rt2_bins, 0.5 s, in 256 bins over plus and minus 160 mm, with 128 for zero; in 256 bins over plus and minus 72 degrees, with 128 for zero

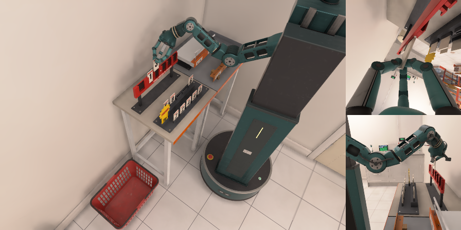R -107 621 256, -73 19 -66, -23 -97 -2, 1, tips 0 -12 153, 6 4 151, -7 4 151. Base. Camera -944 158 1086, 54 23 -81, 43 -90 3

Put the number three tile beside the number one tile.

0 128 128 99 128 128 128 250 128 128 128 129 128 129 128 127 128 128 128 128
